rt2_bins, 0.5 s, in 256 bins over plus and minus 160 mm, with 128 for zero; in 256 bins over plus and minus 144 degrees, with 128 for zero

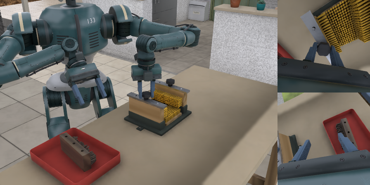R 434 -17 190, 65 21 -73, 30 -95 0, 80. L 391 204 142, 0 0 -100, 19 98 0, 36. Base. Camera 1381 -187 674, -84 31 -44, 35 94 -1

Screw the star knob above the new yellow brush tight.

0 128 128 128 128 128 128 69 127 128 128 128 128 99 146 128 128 128
